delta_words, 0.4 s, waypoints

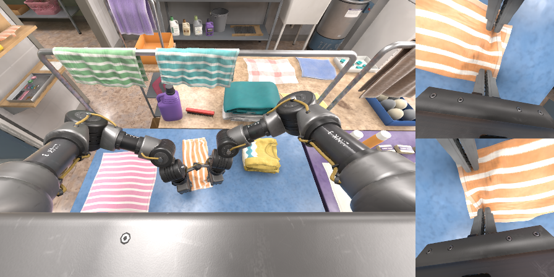R 8 749 236, -21 98 -5, -23 0 97, 4. L -86 749 210, 20 98 4, 23 -1 -97, 4. Base. Head 0 58. Camera 1625, 0 85 53, 100 0 0

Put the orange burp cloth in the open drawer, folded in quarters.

R down 1 near 1 close 3 L up 2 tipaway 0 open 3 B500500500
